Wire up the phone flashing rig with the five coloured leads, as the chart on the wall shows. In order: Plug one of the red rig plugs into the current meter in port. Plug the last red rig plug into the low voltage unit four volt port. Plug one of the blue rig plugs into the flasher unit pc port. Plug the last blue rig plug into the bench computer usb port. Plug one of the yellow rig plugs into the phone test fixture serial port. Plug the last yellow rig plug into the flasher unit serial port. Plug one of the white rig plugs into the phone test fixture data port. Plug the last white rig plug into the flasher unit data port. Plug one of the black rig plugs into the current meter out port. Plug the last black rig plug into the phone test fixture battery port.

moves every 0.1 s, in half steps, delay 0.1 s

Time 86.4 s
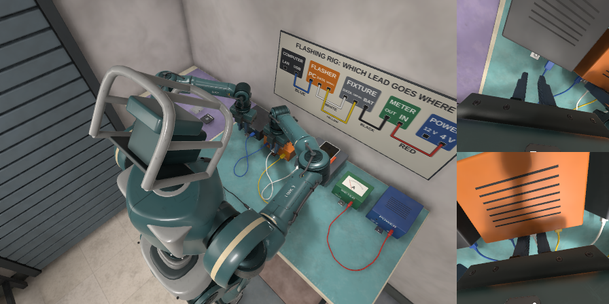C552 R538719418499600498569499428015e552648347 L503711442499600500584500446021e430646448

R515500513
hold
hold
R504502504501500499500
R505500506504500496500
R503500503
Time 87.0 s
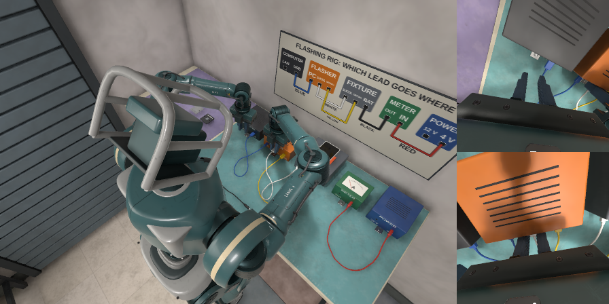C552 R538719418499600498569499428015e552649347 L503711443499600500584500446021e430646448

R500500500
R499500499
hold
hold
R499500499500500500511
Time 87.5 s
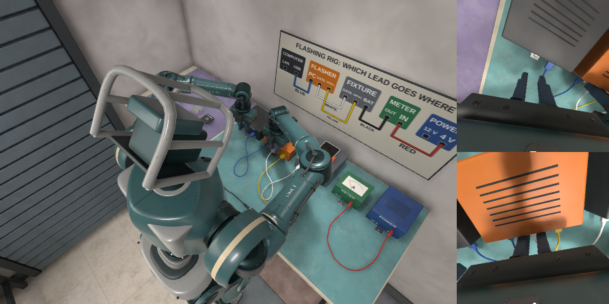C552 R538719418501600500569499428015e553648346 L504711443499600500584500446021e430646448

hold
hold
hold
R500498500 L497500500500498500497
R497488497500504503500 L487500501500494500500
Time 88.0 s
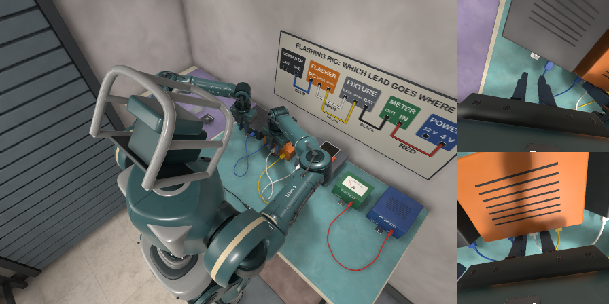C552 R538719418501600500569499428026e553648346 L503711443499600500584500446021e430646448

R493476490500508503500 L472502502500488500500
R487470477501516501500 L452502504499480499500
R481470465500524500493 L438502503499474499500
R479480454499532501500 L432502503500472500500
R476492448499536501500 L432502503501472501500
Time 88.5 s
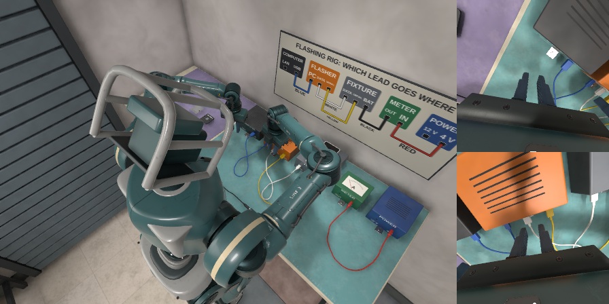C552 R535713412500600500558500419019e557643342 L492712443500600499592499460018e420646448

R477500445500536500500 L432502503500472500500
R475500444500536500500 L433502505500472500500
R474500442499536501500 L432504503500472500500
R475500444499538501500 L432504503499472501500
R477502445499538501500 L432502503499472501500
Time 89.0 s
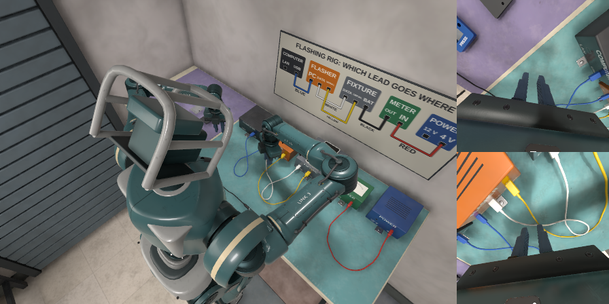C552 R529712397500600501528501404019e564639334 L474712444501600500599499486018e401647445

R478502444497536500500 L433502505500472500500
R477502443497536500500e511484479 L433502505500472500500
R475500444500538500500e511480476 L432502503499472501500
R475500444500538500500 L432504503499472501500
R475500444499536501500 L432504503501472501500
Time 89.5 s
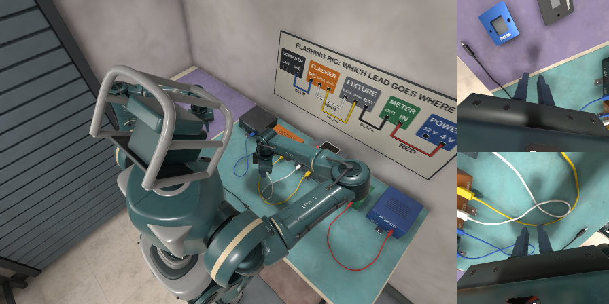C552 R522713382500600501493501400019e568635327 L456713445501600499599499512018e383648438

R475500444499536501500 L432502503501472501500
R477502445499538499500 L430502505500472500500
R477502445499538499500 L430502505500472500500
R475502444499536501500 L432502503499472501500
R475500444499536501500 L433502505499472501500
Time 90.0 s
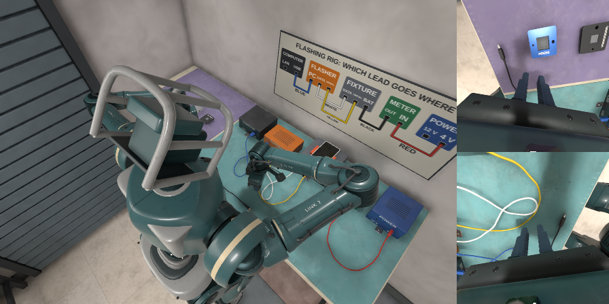C552 R516713368500600501460501408019e570633322 L437714445501600500593499537018e367649425

R475500444497538500500 L433504505500472500500e455506443
R476500445499538499500 L432504503500472500500e458510440
R478500447500536500500 L435502503500472500500
R482500457500528500500 L446502504500478500500
R486502467499520501500 L460502501500484503500
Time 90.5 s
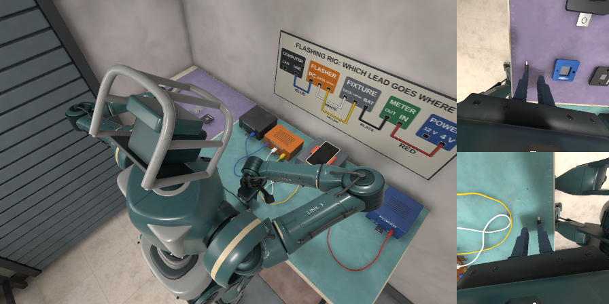C552 R509713353500600501432501426019e571632319 L420714446501600500580499560018e356650410

R492502483499512501500 L479500501
L493500501500498500500
hold
hold
hold
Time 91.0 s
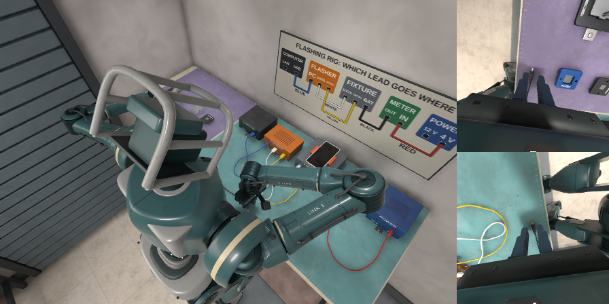C552 R508713350500600501427500431019e572632318 L416714446501600500577500564018e353650406

R494512505 L506512495500496500500
R490526512499498499500 L512528489500492500500
R488540517 L513542488500492500500
R488546517 L512548486501492501500
R491544511e488524528 L510544488
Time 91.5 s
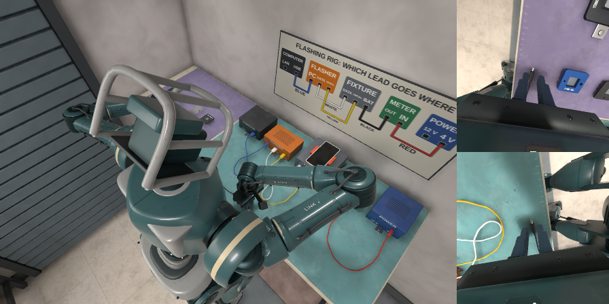C552 R506720353500600500428500431019e570636323 L418721444500600500574500568018e354650408

R494534508e491518519 L507534493500496500500
R498522504501498499500 L503522497
R500512500 L500512500
R500506500500500500500
L500504500
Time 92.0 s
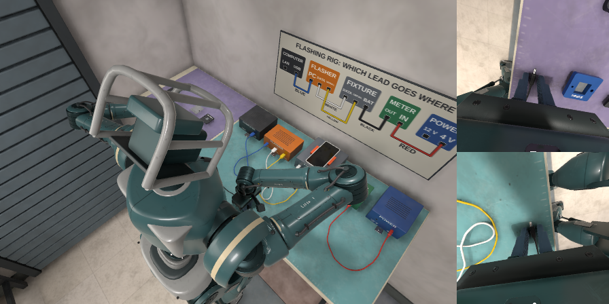C552 R505727354501600500428501430019e568641328 L419727443500600500572500570019e356649411

hold
hold
R500500500500500500481 L500502500500500500481
hold
hold
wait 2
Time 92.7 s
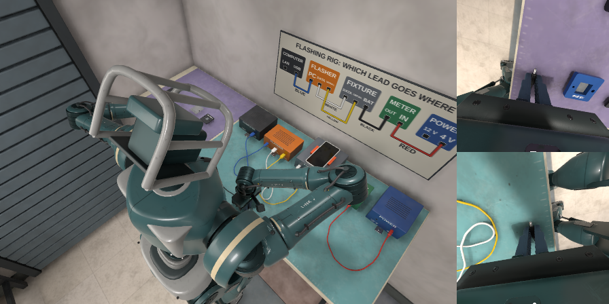C552 R505727354501600500428501430009e568641328 L419727442499600500572500570009e356649411

R500484503 L504486504
R504468504 L505468506
R514452512499500501500 L512452510e500510500
R522444521 L521444519499500499500
R533450532 L533450532
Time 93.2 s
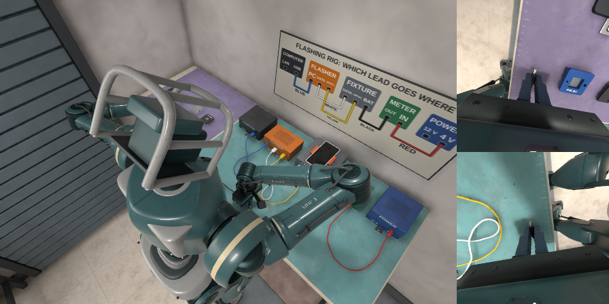C552 R506720355500600500428500431009e569637325 L420721444500600501572500570008e356650410

R540462540500500500500 L541462538
R538476538 L541474535
R530486529 L532484528
R516494515 L516494515501500499500
hold
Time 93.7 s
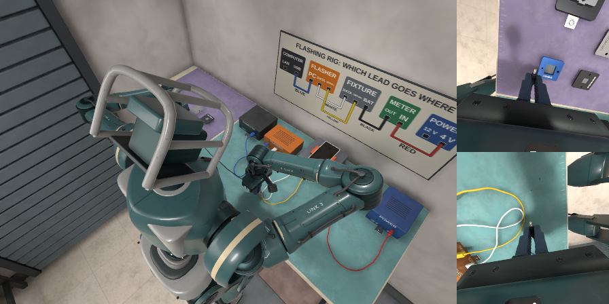C552 R515711364500600499428499430009e571632320 L430712452500600500572500570008e363649420

L500500500
hold
hold
hold
B500496500
B500490500
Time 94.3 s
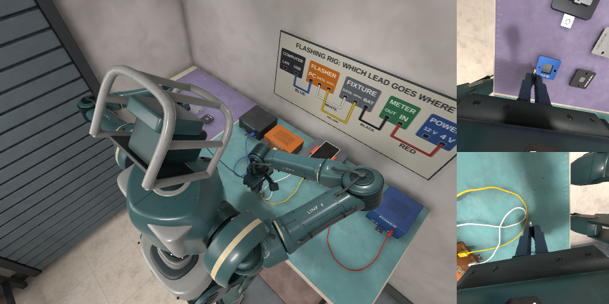C552 R516711364500600499428500430009e571632319 L430712453501600500572499570008e363649421

B500482499
R501500499501500501500 B500475499
B500470499
B499468499
B499468499
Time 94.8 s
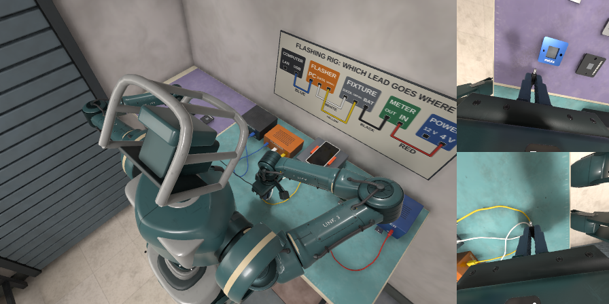C552 R524711356500600500428500431009e578632312 L439712444501600500572499569008e370649413

R500500500 B500470499
B500474500
B500480500
B500487500
hold
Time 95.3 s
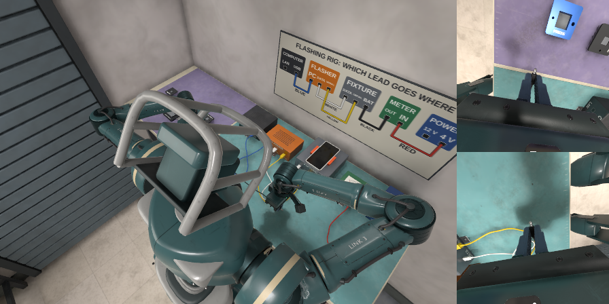C552 R534711345499600500428500431009e588632300 L449712434501600500572499569008e381649403

hold
hold
hold
hold
R513500499500492500500 L520500489500508500500
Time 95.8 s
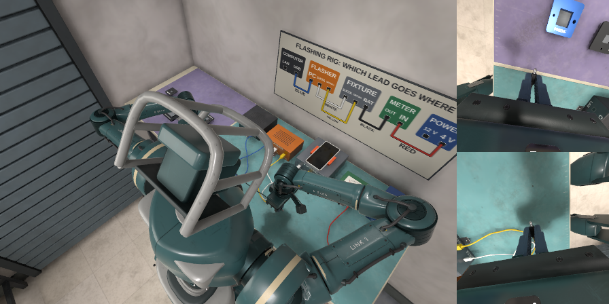C552 R534711345500600500428500431009e589632299 L449712434501600500572499569008e381649402

R526502498500482500500 L543502479500518500500
R542502499500474500500 L572502468500528503500
R554502499500466500500 L589502460499534501500
R558502498500462500500 L598502455500538500500
R558504498501462499500 L598502452500538500500
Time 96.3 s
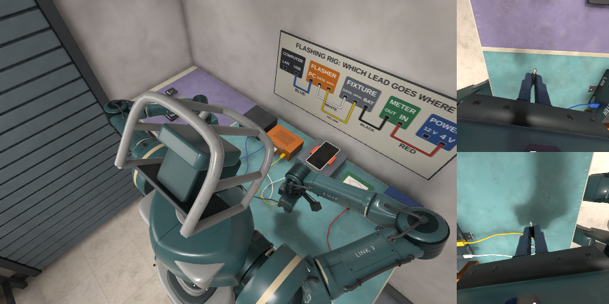C552 R544711345500600500445500417009e592633293 L465712427500600500586500552008e391648411

R558504498501462499500 L598502452500538500500
R558502498500462500500 L598502455499538499500
R558502498500462500500 L598502455499538499500
R558504498500462500500e502504479 L598502455499538499500e608488536
R558504498500462500500e505498468 L598502455501538499500e612486529
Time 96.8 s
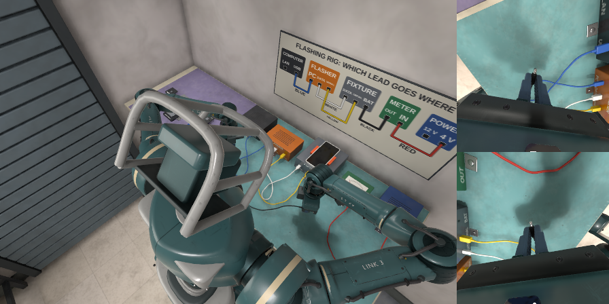C552 R560712344500600500477500403009e595635282 L491713415499600500598501518008e416648425

R558502498503462500500 L598502455501538499500e610492518
R558502498501462499500 L596504454499538499500e612502508
R558502498500462500500 L598500455499538499500e609500499
R558502498500462500500 L595502455500538500500
R558502498500462500500 L596502454500540500500
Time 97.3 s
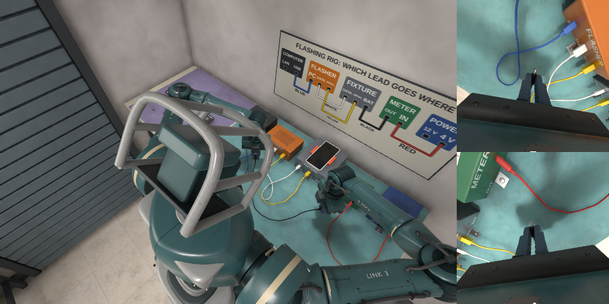C552 R575713343500600500512500401009e596636275 L518714403500600500599500483008e446646429

R558502498501462499500 L598502455500540497500
R558504498500460500500 L598502455500538497500
R558502498500460500500 L598502455501538499500
R558502498500462500500 L598502455500538500500
R558502498501462499500 L596502454499538499500
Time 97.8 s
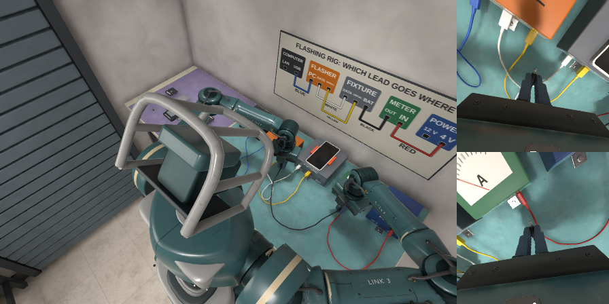C552 R591713342500600500546500411009e597638270 L544714391499600500586501449008e474648422

R557502499501464499500e500498497 L593502456500536497500
R547502497501470499500 L577502466500530497500
R534502498500478500500 L555502476501522499500
R517502498500488500500 L527502488501512499500
L509500497
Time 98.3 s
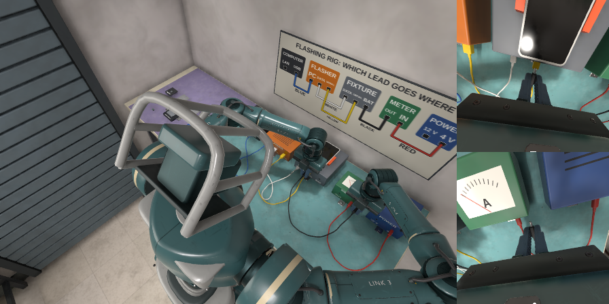C552 R603714342500600500568500427009e597639269 L564715382500600500569500428008e494650408

hold
hold
hold
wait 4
L500500503
hold
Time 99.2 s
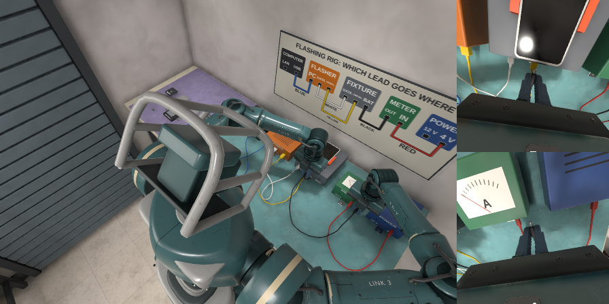C552 R603714342500600500568500427009e597639269 L564715382500600500569500427008e495650407

hold
hold
L510502490
L522506482
L532516473
L536524469
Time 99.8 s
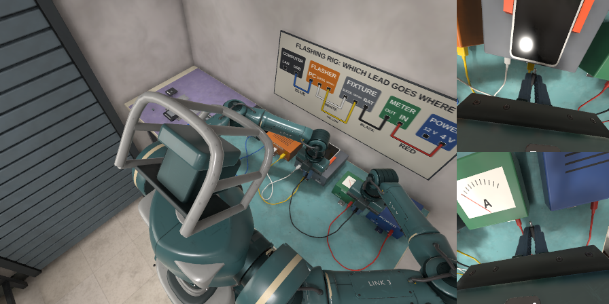C552 R603714342500600500568500427009e597639269 L566715380500600500569500427008e497650405

L531524474499500499500
L523520484
L512512492
L503504497
L500500500
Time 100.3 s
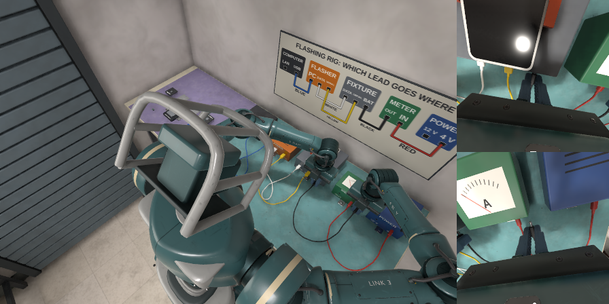C552 R603714342500600500568500427009e597639269 L573721375500600500569500427008e503654398

hold
hold
L503500503
L505500506
L508500509
L511500509
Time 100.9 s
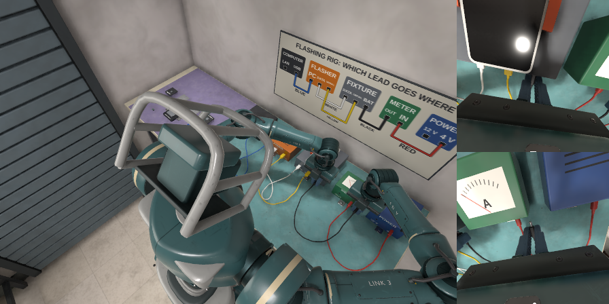C552 R603714342500600500568500427009e597639269 L574721376500600500569499427008e503654397

L509500513
R501500501 L509502513
L512502513501498499500
L512502513
L511502514
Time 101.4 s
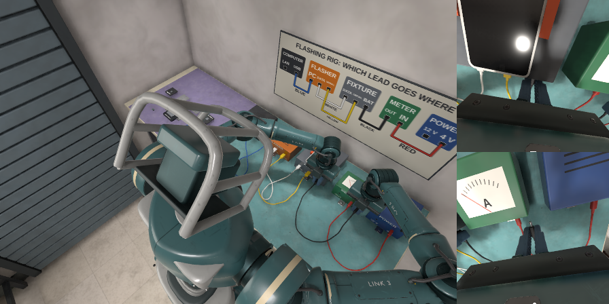C552 R603714342500600500568500427009e597639269 L575721377499600499569500427008e504654396

L512502516
L512502516
L509502513
L512502513
L514502515
